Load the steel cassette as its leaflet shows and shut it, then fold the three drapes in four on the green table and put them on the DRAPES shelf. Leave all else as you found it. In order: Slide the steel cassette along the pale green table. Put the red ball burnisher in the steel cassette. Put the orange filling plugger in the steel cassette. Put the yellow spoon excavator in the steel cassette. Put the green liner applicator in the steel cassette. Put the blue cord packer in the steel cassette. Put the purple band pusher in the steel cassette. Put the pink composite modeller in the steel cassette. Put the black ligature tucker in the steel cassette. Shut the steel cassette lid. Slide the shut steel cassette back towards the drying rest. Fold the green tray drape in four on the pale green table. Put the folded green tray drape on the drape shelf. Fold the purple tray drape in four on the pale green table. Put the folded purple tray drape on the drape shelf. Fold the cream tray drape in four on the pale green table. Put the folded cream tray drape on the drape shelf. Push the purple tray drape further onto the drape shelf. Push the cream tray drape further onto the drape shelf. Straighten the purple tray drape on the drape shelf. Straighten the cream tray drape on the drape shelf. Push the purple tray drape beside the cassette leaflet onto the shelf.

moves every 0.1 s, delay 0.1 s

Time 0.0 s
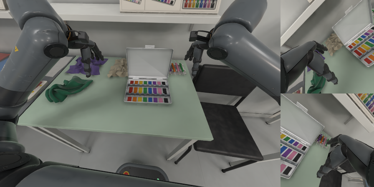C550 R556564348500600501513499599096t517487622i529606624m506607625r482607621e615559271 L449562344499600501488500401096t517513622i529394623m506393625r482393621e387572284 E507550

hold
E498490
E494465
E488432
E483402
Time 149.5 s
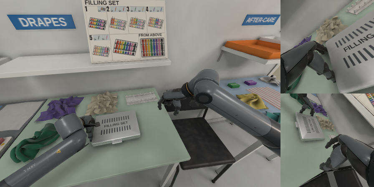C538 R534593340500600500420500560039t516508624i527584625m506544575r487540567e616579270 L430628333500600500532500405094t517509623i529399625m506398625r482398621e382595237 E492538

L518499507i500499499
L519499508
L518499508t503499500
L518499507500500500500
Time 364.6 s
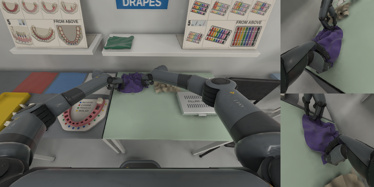C552 R509654394499600501424499565000t517540622i524556624m506556623r486543556e569572308 L457655385502600501427502432010t517464621i525438623m506437623r487459559e405586290 E500552

Lr500499501
Lt500504502m500500501r500500502
Lt500501500i500501500m500502500r500500503
Lt500496499i500504499m500504499r500500501
L498505500500500500500t501491497i499506498m500506498r500499499
Lm500506498r500499497
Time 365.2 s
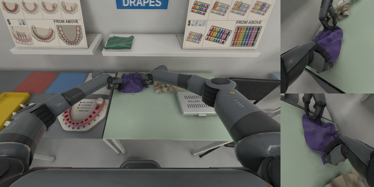C552 R509654394499600501424499565000t517540622i524556624m506555623r486543556e569572308 L457655385502600501427502432009t518464622i525438624m506439624r487459561e405586290 E500552

Lt501492498i500504499
Lt500496499i500503500r500499498
Lt500496499i500503500m500501500
L499504500i500504500m500502500r500500499
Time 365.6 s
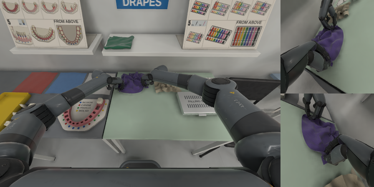C552 R509654394499600501424499565000t517540622i524556624m506555623r486543556e569572308 L457655385502600502427503432000t518457620i524443622m506444622r486457558e404586290 E500552

Lt500496499
Lt501496499i500504499m500502500
Lt501495499i500504499m500502500
Li500504499
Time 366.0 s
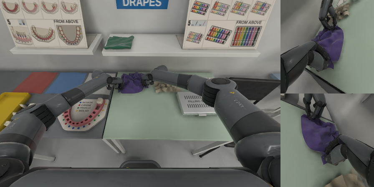C552 R509654394499600501424499565000t517540622i524556624m506555623r486543556e569572308 L457655385502600502427503432000t518455620i524445623m506446622r486457557e404586290 E500552

Lm500502499
R500502499 L499503498t501495498i500504499m500503499
R500500496 L499500496
R501497492 L500496493500499500500
R503494488m500495498 L502493488500498500500i500505499
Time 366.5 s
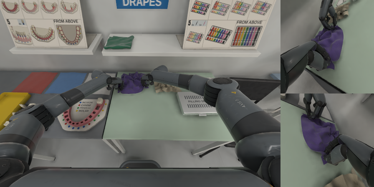C552 R509654393499600501424499565000t517540622i524556624m506555623r486543556e570571307 L457655383502600501427502431000t517454620i524445623m506447622r486457557e404586289 E500552

R505492483500499500500 L504490483500497501500
R508492479499498500500 L506489478499496501500m500503499
R509495482499498500500 L505492481499496500500t500505503i500502501m500501502r500502510
R505498491 L503496491i500503500
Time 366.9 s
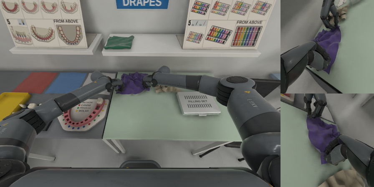C552 R511651385500600500423500564000t517540622i524556624m506555623r486543556e579568306 L458651376501600501431501428000t517455620i524445624m506448622r486458557e398586284 E500552

Lt500503503i500504501m500501502
Lt500502500i500501499m500499500
Lt501494498i500505498m500503498r500500499
Lt501487495i499508497m500507497r500500497
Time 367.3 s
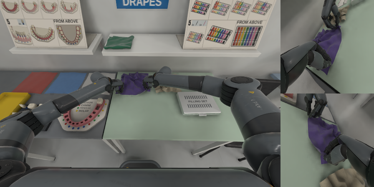C552 R512651384500600500423500564000t517540622i524556624m506555623r486543556e582567304 L459651374501600501432502427000t517460623i524447625m506448624r487459566e397586282 E500552

L500499499t502486495i499508497
L500497500t501494498i500503499m500501500r500500499
L500497500t501501500i500498499m500495500r500500502
L500497500t500511501i501490500m500487501r500500503
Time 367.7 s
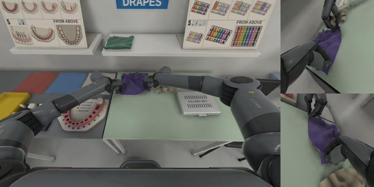C552 R512651384500600500423500564000t517540622i524556624m506555623r486543556e582567305 L459650375501600501432502427000t517458623i524447625m506450624r487459564e397586282 E500552

L499498503t500506501i500496500m500494501
L495500512500498501500t500509501i501492501m500492501
L492501519500497501500t500504500i500497500m500497500
L491503522t500509500i501492500m500492500
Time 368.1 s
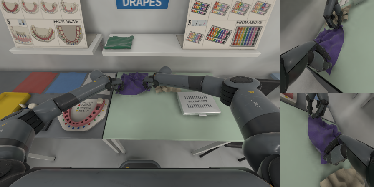C552 R512651384500600500423500564000t517540622i524556624m506555623r486543556e582567305 L458649378501600501433501426010t517466624i525440625m506440625r487459567e397585284 E500552

L492504520t500502500i500498500m500498500
L496504512t500506500i501494500m500494500
L499504503t500510500i501491500m500490500
L500505499t500514500i501487500m500487500
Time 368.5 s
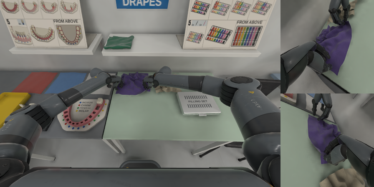C552 R512651384500600500423500564000t517540622i524556624m506555623r486543556e582567305 L455651385501600501433501425022t517472624i525434625m506434625r487459567e402585288 E500552

L500507499m500490500
L500507500
L500506500t500502500
L500503500
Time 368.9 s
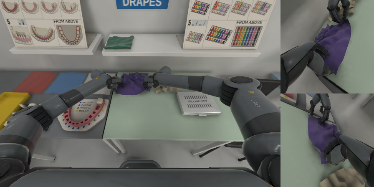C552 R512651384500600500423500564000t517540622i524556624m506555623r486543556e582567305 L455654384501600501433501425045t517484624i526422625m506422625r487459567e403586288 E500552

hold
hold
L500500500
L500502500
L500504500
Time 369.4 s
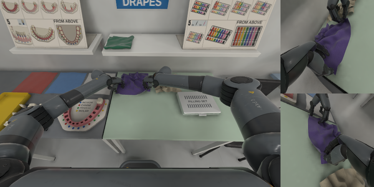C552 R512651384500600500423500564000t517540622i524556624m506555623r486543556e582567305 L455654385501600501434501425046t517485624i526422625m506422625r487459567e403586288 E500552

L500505500
L500506500
hold
Lt500499500
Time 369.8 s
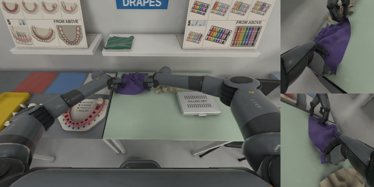C552 R512651384500600500423499564000t517540622i524556624m506555623r486543556e582567305 L455655385500600501433501425047t517486624i526422625m506422624r487459567e403587289 E500552

hold
Lt500498500
Li500499500
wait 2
Lt500496500i500502500m500502500
L500506500t500494500i500503500r500500499
L501506501t501488499i500506499m500505499r500500497
L501506501t501482498i499508499m500507499
L502506501501500499500t501482497i499507499m500507498r500500497
L502505501t501485497i500506499m500506499r500500497
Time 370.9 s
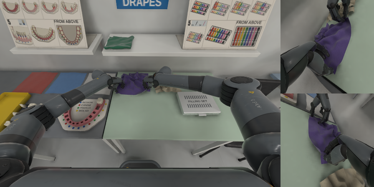C552 R512650384500600500423499564000t517540622i524556624m506555623r486543556e582567305 L455655386500600501434501425036t517480623i526428624m506427624r487459564e404587289 E500552

L502505501t501489498i500506499m500506499r500500497
L502505501501500499500t501493499i500505500m500505500r500500497
L501505501t500495500i500505500m500504500r500500497
L501505500500500499500t500496499i500504500m500504500
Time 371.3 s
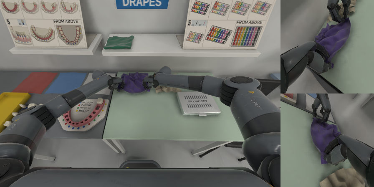C552 R512651384500600500423500564000t517540622i524556624m506555623r486543556e582567305 L456655386501600503434503425013t518465621i525435623m506435622r487459561e404587289 E500552

L501505500500500499500t500495499i500504500m500504500r500499497
L501506501t501495499i500504500m500504500
L501506501500500500500i500504499m500504499
L500506501501500499500t500496499i500503500m500503499r500499499
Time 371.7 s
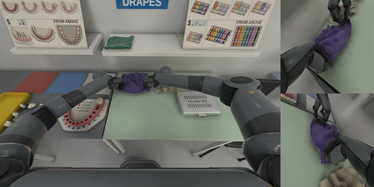C552 R512651384500600500423500564000t517540622i524556624m506555623r486543556e582567305 L457655387503600504434505425004t518460620i525440623m506439623r487458557e405588289 E500552

L500506501t500496499i500503500m500503499
hold
Lt501496499i500503500m500502500
L500506500t501495499m500502500
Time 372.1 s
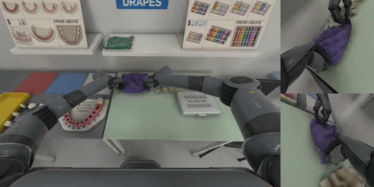C552 R512650384500600500423499564000t517540622i524556624m506555623r486543556e582567305 L458655388504600505434507426000t517459620i524443623m506443621r486458556e405588289 E500552

Li500503499
Lt501494498i500504499m500502500
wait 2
Lt501494498m500501500
L500501501500500500500
L499503500
L499505499t501494498i500505499m500501500
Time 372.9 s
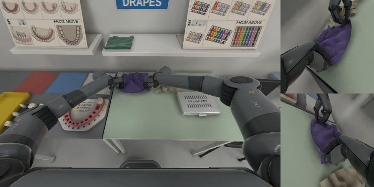C552 R512651384500600500423500563000t517540622i524556624m506555623r486543556e582567305 L458655388504600505434507426000t517458620i524443623m506446622r486458556e405588289 E500552

L499504498
L500503499
L499502499t501493498
L499500499i500506498m500502499
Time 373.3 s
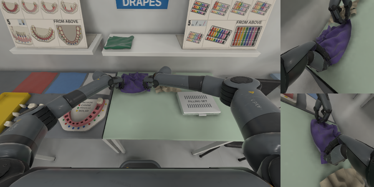C552 R512651384500600500423500564000t517540622i524556624m506555623r486543556e582567305 L458655388504600505434507426000t517458620i524443624m506446622r486458556e405588289 E500552

L500498499
L500496500
L500493500
L500492500
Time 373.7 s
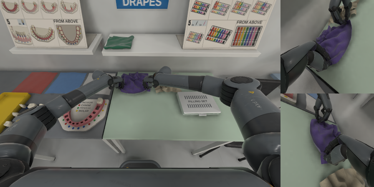C552 R512651384500600500423500564000t517540622i524556624m506555623r486543556e582567305 L457654387504600505434507425000t517457621i524443624m506447622r486458556e405588288 E500552

hold
hold
hold
R501500499 L501499497
R501499497 L502498494499499500500
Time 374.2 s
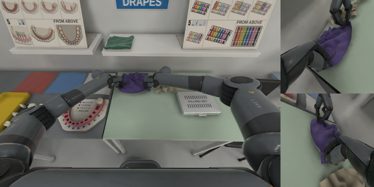C552 R512651384500600500423500564000t517540622i524556624m506555623r486543556e582567305 L457652387504600505434507426000t517457621i524443624m506447622r486458556e404587288 E500552

R502498495 L502497491499499501500
R502498494500499500500 L503496488499499501500
R503497494 L504495484499498501500
R503497493 L504494482499498501500
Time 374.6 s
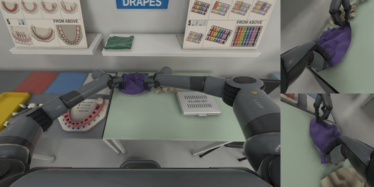C552 R513650382500600500422500563000t517540622i524556624m506555623r486543556e584566304 L458651384503600504435505425000t517457621i524443624m506447622r486458556e402587286 E500552

R504497492500499500500 L504494481498498501500
R504497491 L504494480
R504496493 L506494481499499501500
R504497493499499500500 L505495482498498501500
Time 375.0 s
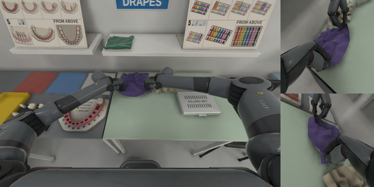C552 R515649379500600500422500562000t517540622i524556624m506555623r486543556e588565302 L460649375502600502437503423000t517457621i524443624m506447622r486458556e397588281 E500552

R503497493 L504495484
R503497495 L503496486499499501500
R502498496 L503497489499499501500
R502499497 L502498493
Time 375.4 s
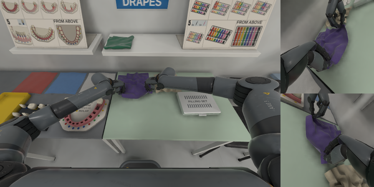C552 R516647376500600500421500561000t517540622i524556624m506555623r486543556e591564301 L462646368500600501438501421000t517457621i524443624m506447622r486458556e395588278 E500552

R500500498500499500500 L501499497
hold
R500500500500500500500
hold
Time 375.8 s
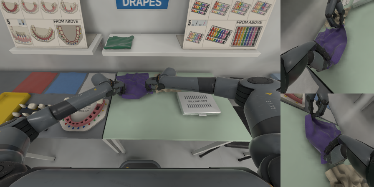C552 R516647376500600500421500561000t517540622i524556624m506555623r486543556e591564301 L463646366500600500439500421000t517457621i524443624m506447622r486458556e394588277 E500552

hold
B499500500
B490500500
B475500500
B462500500
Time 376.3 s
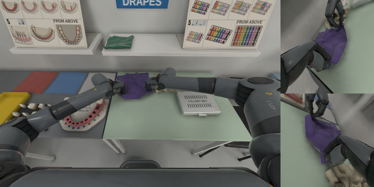C552 R517648375500600499421500561000t517540622i524556624m506555623r486543556e591564299 L463646366500600499439499421000t517457621i524443624m506447622r486458556e394588276 E500552

B455500500
B458500499
B468500499
L500503504 B485500500
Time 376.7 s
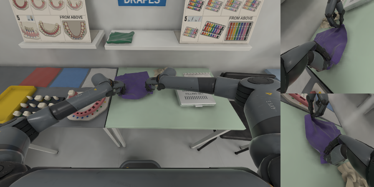C552 R517647376500600500421500561000t517540622i524556624m506555623r486543556e591564302 L463645367500600500439500421000t517457621i524443624m506447622r486458556e394588279 E500552

hold
hold
hold
hold
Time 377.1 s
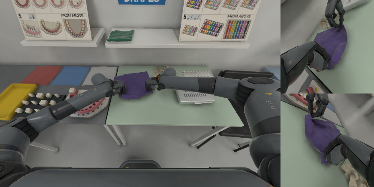C552 R517648375500600499421500561000t517540622i524556624m506555623r486543556e591564299 L463646366500600500439500421000t517457621i524443624m506447622r486458556e394588276 E500552

hold
hold
hold
hold
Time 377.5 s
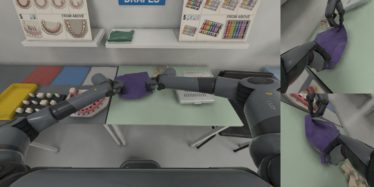C552 R516647376500600500421500561000t517540622i524556624m506555623r486543556e591564301 L463646367500600500439500421000t517457621i524443624m506447622r486458556e394588277 E500552

hold
hold
hold
hold
